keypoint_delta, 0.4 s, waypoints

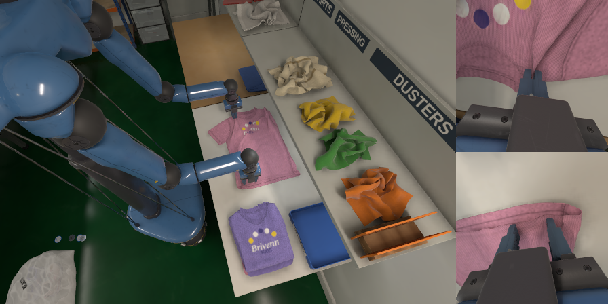R 75 985 429, 6 100 2, -98 7 -19, 47. L 7 987 835, 8 100 1, -97 8 -23, 4. Base. Camera 1002, -3 86 51, 100 3 0

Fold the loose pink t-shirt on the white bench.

R507502492495501498504500500 L500502500496501499505500501 B500500500
